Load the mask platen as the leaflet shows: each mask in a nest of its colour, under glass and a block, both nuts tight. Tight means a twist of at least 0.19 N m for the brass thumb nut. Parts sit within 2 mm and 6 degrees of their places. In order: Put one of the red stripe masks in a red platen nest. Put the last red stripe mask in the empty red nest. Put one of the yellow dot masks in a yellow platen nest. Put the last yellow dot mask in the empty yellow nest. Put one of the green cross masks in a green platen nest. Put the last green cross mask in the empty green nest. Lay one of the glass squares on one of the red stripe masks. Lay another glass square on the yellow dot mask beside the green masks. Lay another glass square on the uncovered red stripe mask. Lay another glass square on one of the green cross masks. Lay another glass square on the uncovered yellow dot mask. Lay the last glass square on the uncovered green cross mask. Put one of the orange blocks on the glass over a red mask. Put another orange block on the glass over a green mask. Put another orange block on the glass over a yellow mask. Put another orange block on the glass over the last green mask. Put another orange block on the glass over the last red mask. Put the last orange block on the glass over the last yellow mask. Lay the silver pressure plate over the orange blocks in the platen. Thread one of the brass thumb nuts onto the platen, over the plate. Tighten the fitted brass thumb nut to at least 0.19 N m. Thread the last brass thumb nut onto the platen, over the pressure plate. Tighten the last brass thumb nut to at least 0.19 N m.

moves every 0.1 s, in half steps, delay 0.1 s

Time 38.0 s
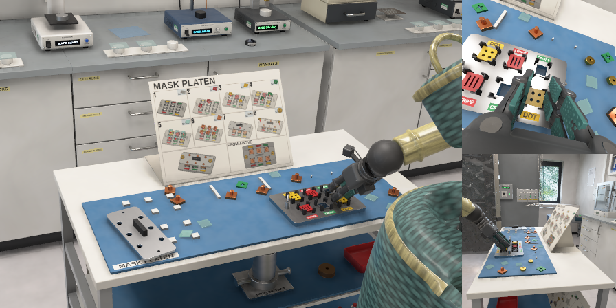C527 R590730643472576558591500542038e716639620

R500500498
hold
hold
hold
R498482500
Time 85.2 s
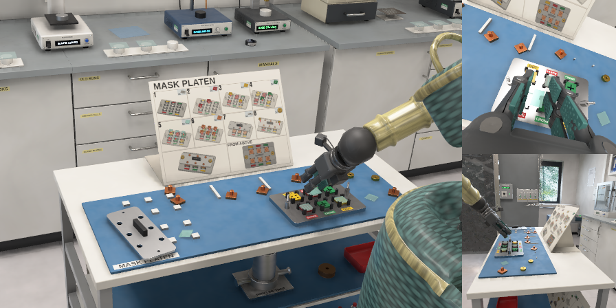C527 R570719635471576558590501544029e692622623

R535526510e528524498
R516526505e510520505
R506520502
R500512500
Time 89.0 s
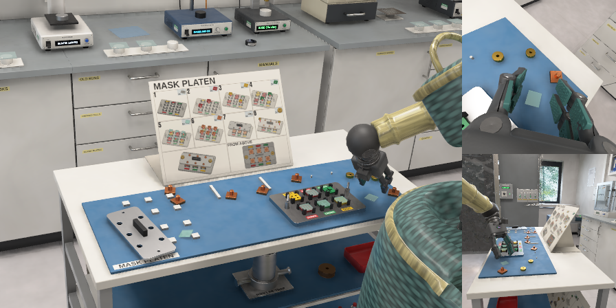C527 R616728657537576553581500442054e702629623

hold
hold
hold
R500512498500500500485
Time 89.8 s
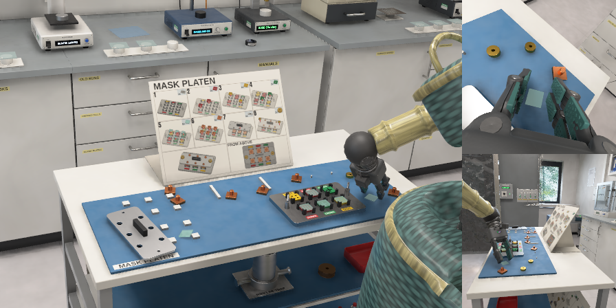C527 R616734657538577552581500441039e700632625

R500506498
R498504498
hold
R498504500500500500481
hold
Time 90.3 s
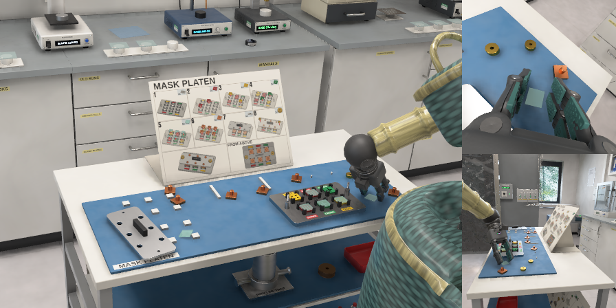C527 R616735657538576552581500441039e699632625

R498504500
hold
hold
hold
R498484502
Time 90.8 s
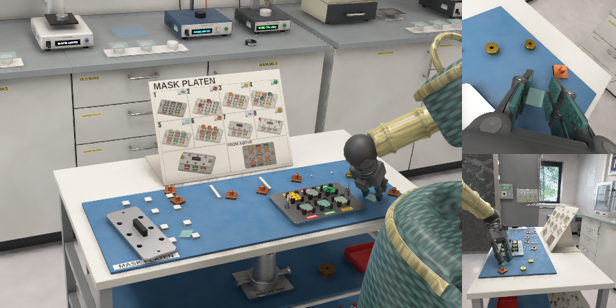C527 R616735657538576552581500441029e699632625

R496462500500502502500
R484438495500510500500e493476490
R465428488500516500500
R435434484500522498500
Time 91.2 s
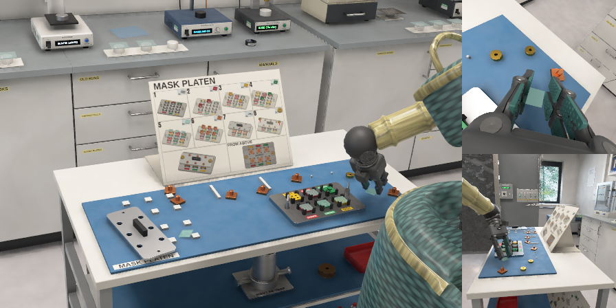C527 R615728657539577551579500439029e700629624

R410446480500524498500e393458513
R394468477500526498500e375474520
R392486475500526500500e371484519
R390500475500524500500e371494517
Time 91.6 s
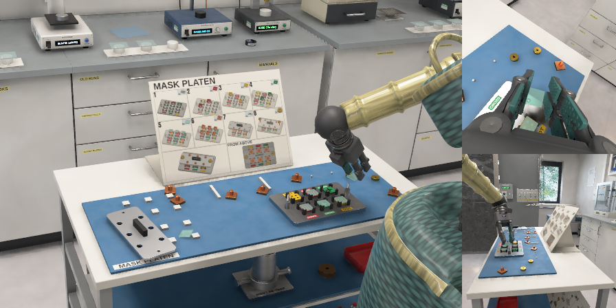C527 R597716653548576543567500426029e679621626

R392508475500524500500e375504514
R400516477500522502500e378492498
R412520480500518502500e385482486
R429520483500516502500
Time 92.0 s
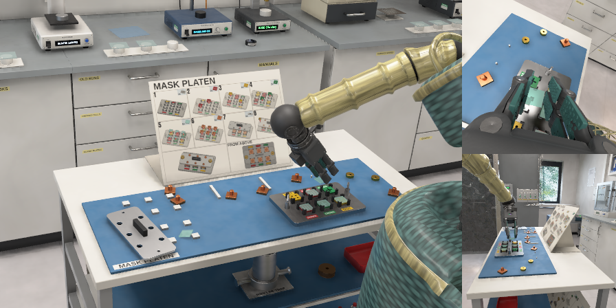C527 R574718647555576534553500415029e651620627

R443520486500514502500
R459524493500508500500
R472522496500504500500
R486516495
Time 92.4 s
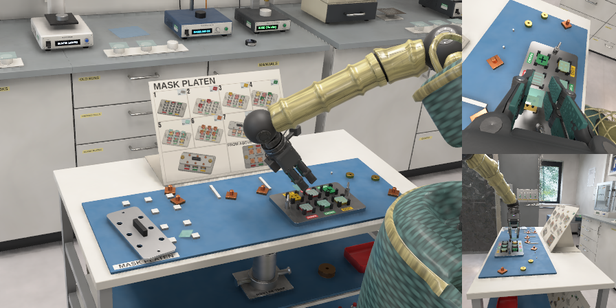C527 R561723644558576528544500410029e634620626

R498510498
Re504508506
hold
hold
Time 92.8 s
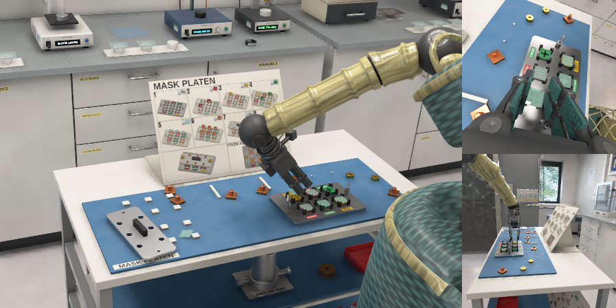C527 R560725644558577528543500410029e632622627

hold
hold
R500504500
R498508500
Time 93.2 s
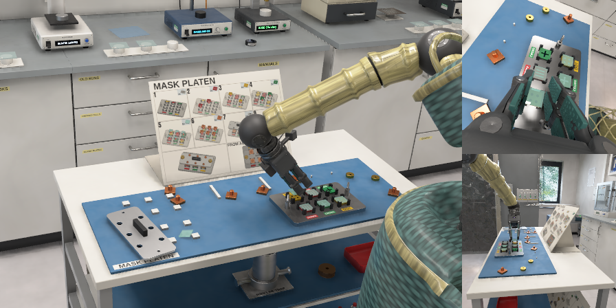C527 R560725644558577528543500410029e632622627

R498510500
R500510500
R500510500
R500512498
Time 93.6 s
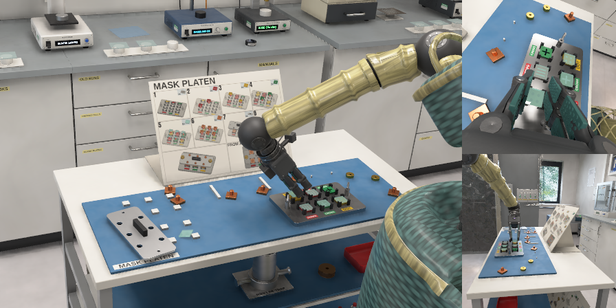C527 R559728644558576528543500410029e631623627

R500510498
R500506500
R500502500500502500510
R500500500500502500506
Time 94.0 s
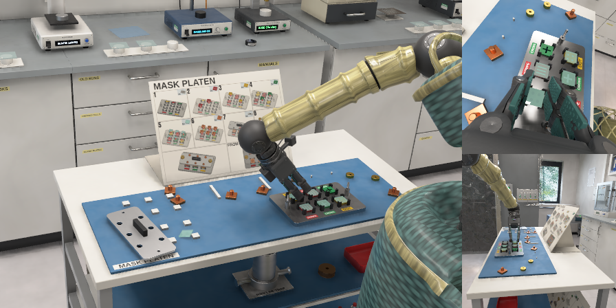C527 R559729644558576528543500410029e630624627

hold
hold
hold
hold
R500482498
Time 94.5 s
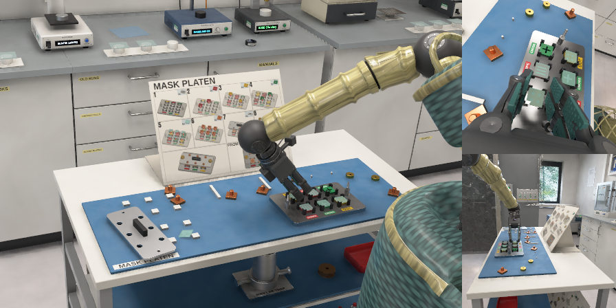C527 R560729644558576527542500409035e630624627

R496464496500496500500e512484493
R483454491500480502500e511478489
R469456484498464502519e505472486
R450464473498450502500e497470482
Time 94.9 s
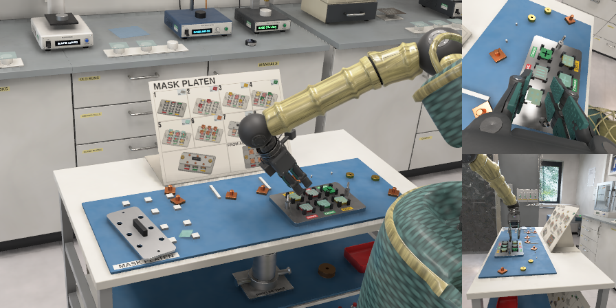C527 R558723643556577531548500412035e632621626

R438474466498442504500e491476485
R433482464496440504500e491484489
R433488464496440502500e493490492
R431494463496440502500e494494494
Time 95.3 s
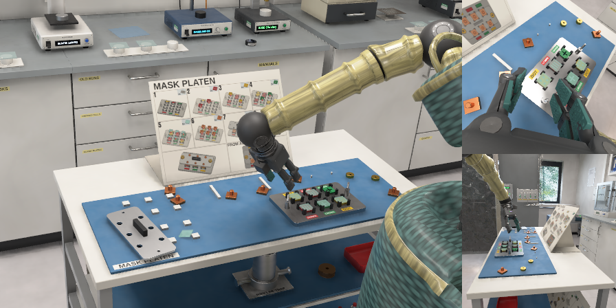C527 R546717637538579548579500439054e630616623

R431496461496440502500e496498496
R431498461496438502500e498502500
R431502463494438502500e500506504
R431504463494438502500e501510508
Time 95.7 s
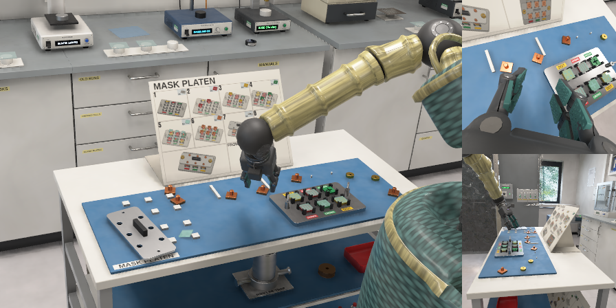C527 R531716628512581558598499480054e629615621

R429506463494438502500e501514510
R431508461494438500500e499518510
R431510461494440500500e497524512
R431510461494438500500e497528514
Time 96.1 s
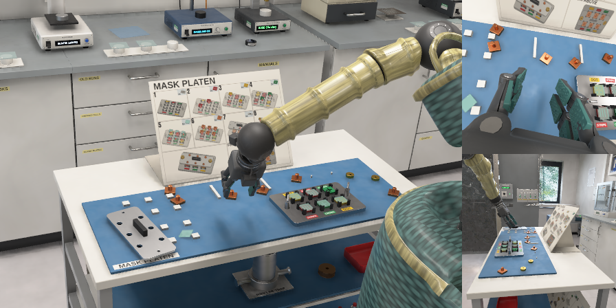C527 R516717620486583554597499526054e628618623

R433512462494438498500e495530516
R433514462496438498500e491534517
R433518462496440498500e487536517
R435520462496442498500e485540517
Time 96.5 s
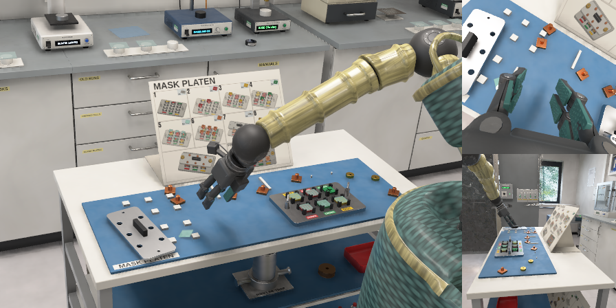C527 R501720611466586539575499566054e625623626

R442520466496444498500e483540515
R450522471496450498500e483538513
R458522475498458498500e483536511
R467522482498470498500e483532509
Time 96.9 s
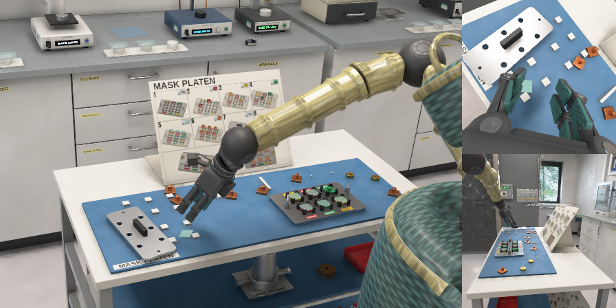C527 R488724603456588519539500592054e620633629

R477524488498482500500e484526507
R487518493e490516505
R496514496500498500500
R498506498500498500500
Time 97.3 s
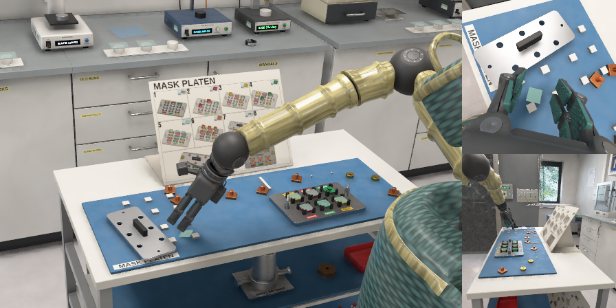C527 R483729600454588513528500596054e617637629

hold
hold
hold
R500512502498500496485
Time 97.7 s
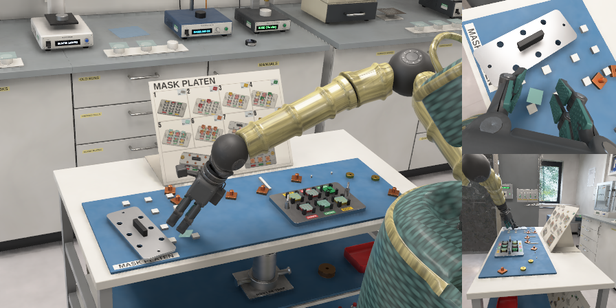C527 R483729600454588513527500596054e617637629

R498524502496498494500
R498526502
R500520500
R500512498
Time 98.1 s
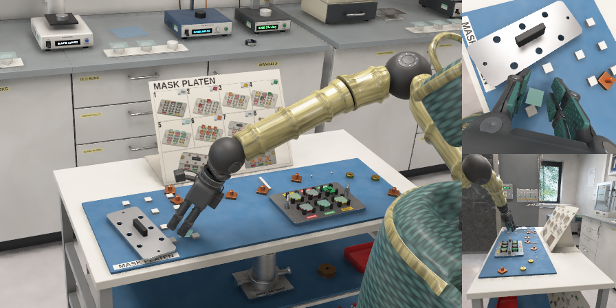C527 R483734600456589511527502596039e615639630

R500508498e498510502
hold
R500502500
R500498500500500500481
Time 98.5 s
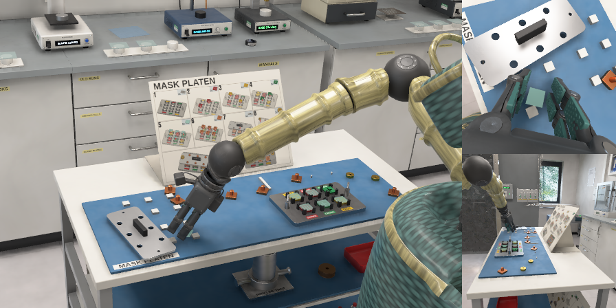C527 R483735600456589511527501596039e615641630

R500500500
hold
hold
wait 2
R504484502
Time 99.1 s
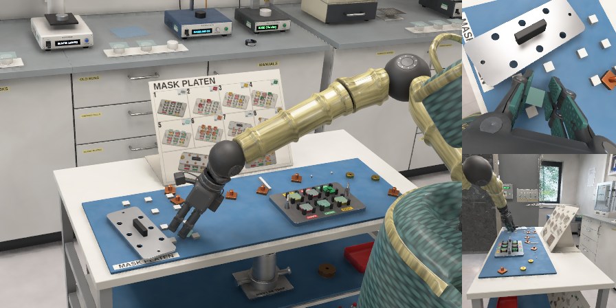C527 R483735600456589511527502596029e615641630

R510468505500502500500
R523468510500512500500e524480500
R535476518500522502500
R544482527502530502500
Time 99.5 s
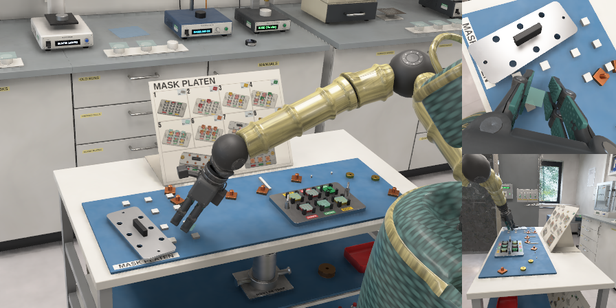C527 R486731602457589512530501595029e618637630

R550484527502536502500e530468494
R552484529502538502500e534472496
R554486530502538502500e532474496
R554486528502538502500e530474494
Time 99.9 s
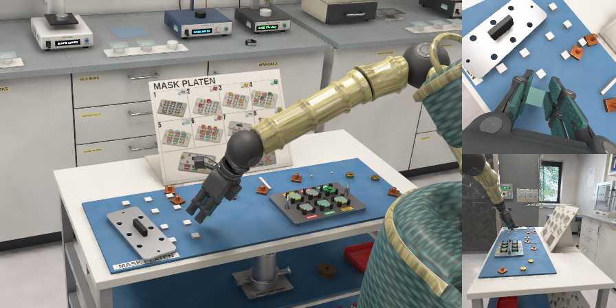C527 R496727608459588524553501585029e626631629

R554488528502538502500e526476494
R552490529504538502500e524478494
R554488530504538502500e522478493
R554490530502540500500e520480493
